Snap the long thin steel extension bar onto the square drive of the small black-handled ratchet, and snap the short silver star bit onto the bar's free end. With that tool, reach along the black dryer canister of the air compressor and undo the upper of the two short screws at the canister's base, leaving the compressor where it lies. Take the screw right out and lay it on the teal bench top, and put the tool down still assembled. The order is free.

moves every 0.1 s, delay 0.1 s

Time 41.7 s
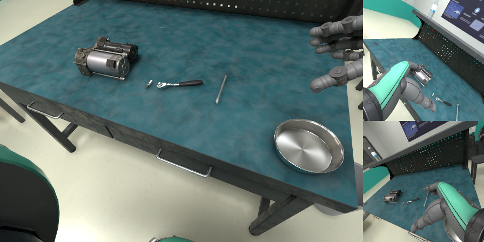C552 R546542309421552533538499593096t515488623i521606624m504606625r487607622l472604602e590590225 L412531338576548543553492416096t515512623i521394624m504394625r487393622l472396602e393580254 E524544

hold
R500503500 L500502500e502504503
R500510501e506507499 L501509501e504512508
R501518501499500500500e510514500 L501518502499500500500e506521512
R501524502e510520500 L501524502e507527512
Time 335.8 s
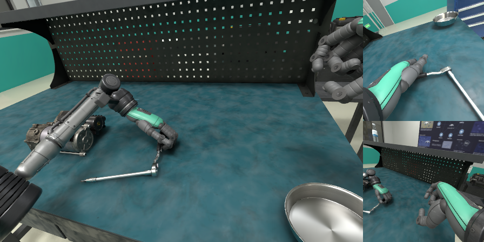C531 R550530322450578537510463592017t517525607i517570608m506544574r490540566l479539560e620531217 L471588358498595469400498497000t564404580i523420605m505416611r487422606l468432591e419559299 E519513

L511497500500503508500l500499500
L512497500500503509500
L512495500500503509500
L510494500500503508500
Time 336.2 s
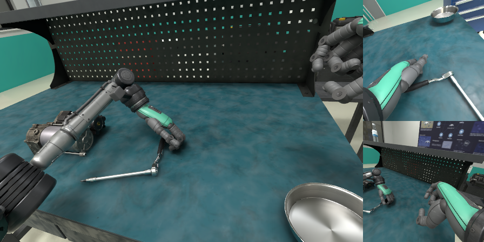C531 R550530322450578537510463592017t517525607i517570608m506544574r490540566l479539560e620531217 L476587358486594468401485501000t564404580i523420605m505416611r487422606l468431592e425557302 E519513

L508488500500502506500l500501499
L506482500500501504500
L502475500e505484504
L501471500
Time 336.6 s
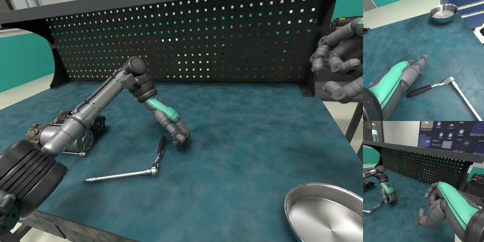C531 R550530322450578537510463592017t517525607i517570608m506544574r490540566l479539560e620531217 L478581358477592469403477504000t564404580i523420605m505416611r487422606l468432591e431552305 E519513

L500470500
L500473499
L500479500500500501500
L500486500
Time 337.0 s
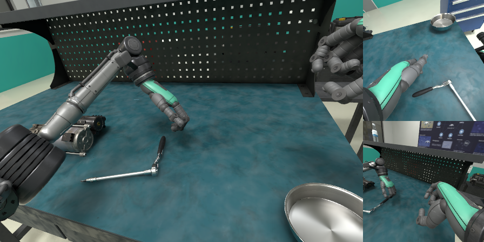C531 R550530322450578537510463592017t517525607i517570608m506544574r490540566l479539560e620531217 L478569358477592469403477504000t564404580i523420605m505416611r487422606l468432591e433546306 E519513

L500493500
hold
hold
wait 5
L500500500t502502501i500499501
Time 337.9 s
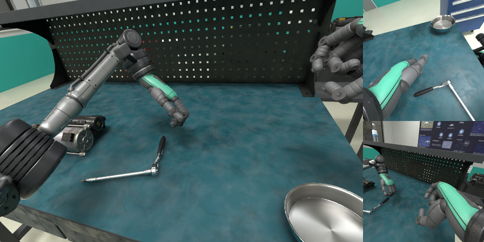C531 R550530322450578537510463592017t517525607i517570608m506544574r490540566l479539560e620531217 L478567358477592469403477504000t564404580i523420605m505416611r487422606l468432591e434544306 E519513

Lt511518512i498495510m500509498r500503499
Lt509549531i496485518m500524489r501518492l502508498
Lt483578542i493479516m501534475r502530479l505520489
Lt449588533i494482508m501531469r503532466l508527480
Lt443566516m501517476r503521470l506521476
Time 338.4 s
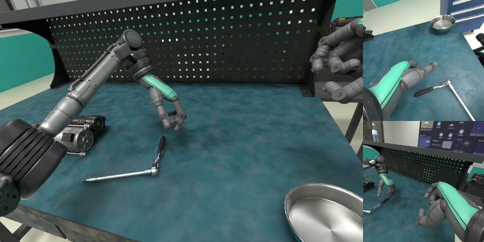C531 R550530322450578537510463592017t517525607i517570608m506544574r490540566l479539560e620531217 L478567358477592469403477504009t573446608i519404622m505439600r487439598l472440588e434544306 E519513

Lt464537501r502508483l507510482
Li500499500m501502494r500501494
Lt494505498r500501496l502500494
Lt495499500i500504501r500501497l501501496
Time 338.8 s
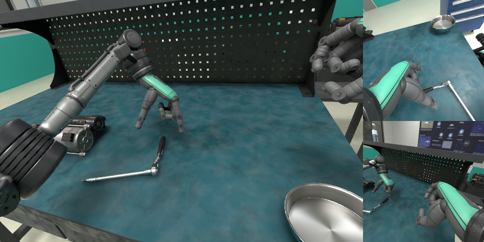C531 R550530322450578537510463592017t517525607i517570608m506544574r490540566l479539560e620531217 L478567358477592469403477504071t520512623i515394624m506456575r490459569l478460563e434544306 E519513

L497498501501499501500t496493501i500513502
L492496503502496502500t498487501i499517498
L486493506504493504500t500486500i500514495
L480489509506489506500t500488495i500512487
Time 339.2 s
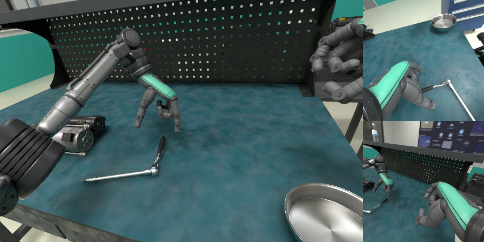C531 R550530322450578537510463592017t517525607i517570608m506544574r490540566l479539560e620531217 L476566359476592470403474499054t515502624i515410624m507457574r490460566l478461560e432543306 E519513

L476486511507487507500t500489489i501512485
L474486511508486508500t500488483i501511488
L473486512508485509500t500490486i501510494
L473486513508485509500t501489492i501509499
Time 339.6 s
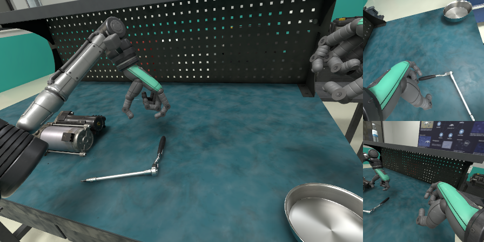C531 R550530322450578537510463592017t517525607i517570608m506544574r490540566l479539560e620531217 L467561364472592474408466480034t516489615i516423609m507457574r490460566l478461560e427541305 E519513

L473486512508486508500t501490497i501511500
L473487512508486508500t502488499i501505500
L473489513508487508500i500504500
L473492513507488508500t501494500i500502500e490491495
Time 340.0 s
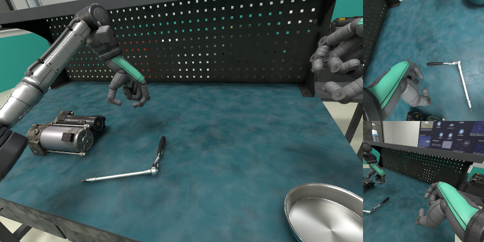C531 R550530322450578537510463592017t517525607i517570608m506544574r490540566l479539560e620531217 L455555369466591478420459456015t517476606i517435608m507457574r490460566l478461560e422537303 E519513

L473496513506489507500t499503499i501506498r500500499l501500499
L473500514506490506500t499507500i500501500r499500500l501500500
L473502515506491505500t500499500r500500501
L472502515505491505500t501494498i501505498m500500499r500500499l500499499
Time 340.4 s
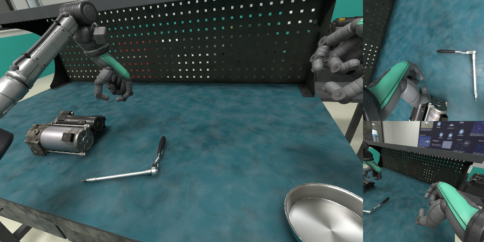C531 R550530322450578537510463592017t517525607i517570608m506544574r490540566l479539560e620531217 L441553376460589481435457438013t517475606i518438607m507457574r490460566l479461560e418534302 E519513

L472502514505491506500t500501500i500499500m499500500r501500500l500499500
L473502514505491506500t500499500
L473502514505491505500t500499501r500500501l500500501
L473502514506491505500
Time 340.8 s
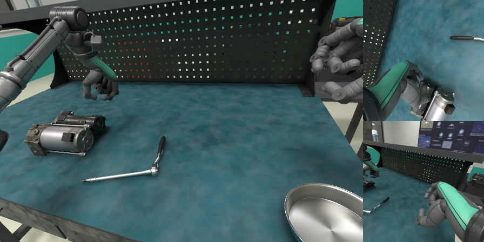C531 R550530322450578537510463592017t517525607i517570608m506544574r490540566l479539560e620531217 L430554382456588481446457428011t517473606i518438607m506457574r491460566l479460559e418533302 E519513

L472503514506491506500
L472502514505491506500
L473502514505491506500
L473502515506491506500
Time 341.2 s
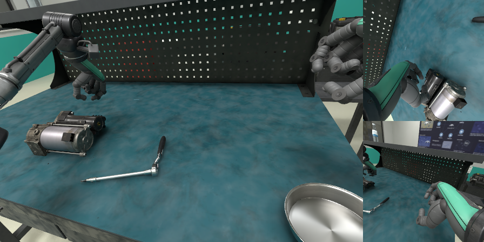C531 R550530322450578537510463592017t517525607i517570608m506544574r490540566l479539560e620531217 L418555388452585481460459418008t517469606i518436607m506457574r490460566l478461560e418532302 E519513

L475503514505492505500
L477504512504493504500
L483505509503495503500
L487506505502497502500
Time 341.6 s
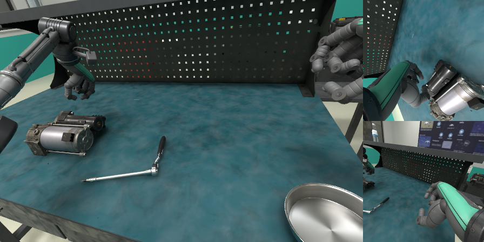C531 R550530322450578537510463592017t517525607i517570608m506544574r490540566l479539560e620531217 L407557394448583481474463411008t517469606i518436607m506457574r490460566l478461560e423529303 E519513

L491507503
L492509501501500501500
L493509501
L493509501
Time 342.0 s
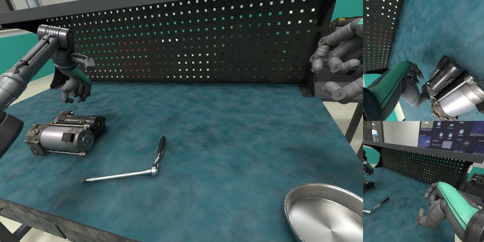C531 R550530322450578537510463592017t517525607i517570608m506544574r490540566l479539560e620531217 L402560396447583481477464410008t517469606i518436607m506457574r490460566l478461560e423530303 E519513

L495508501
L495508500
L495506500
L496504500
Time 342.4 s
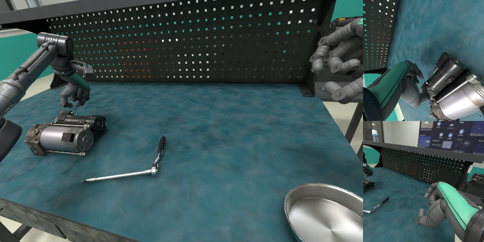C531 R550530322450578537510463592017t517525607i517570608m506544574r490540566l479539560e620531217 L399564396447582481477464410008t517469606i518436607m506457574r490460566l478461560e422532303 E519513

L498502500
hold
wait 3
L500500500
L499501501
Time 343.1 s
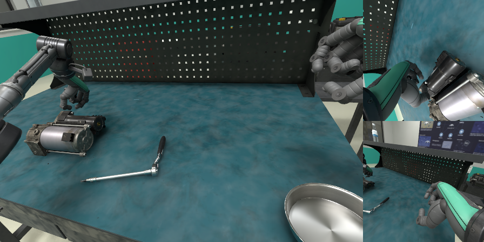C531 R550530322450578537510463592017t517525607i517570608m506544574r490540566l479539560e620531217 L398565396447582481477464410008t517469606i518436607m506457574r490460566l478461560e422532303 E519513

L497503501
L497504501
L497504502
L497503502
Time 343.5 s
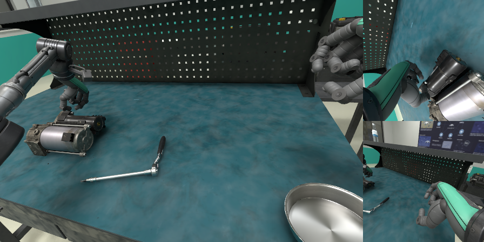C531 R550530322450578537510463592017t517525607i517570608m506544574r490540566l479539560e620531217 L397567397447582481477464410008t517469606i518436607m506457574r490460566l478461560e423532304 E519513

L497504501
L497504501
L497504500
L497504500
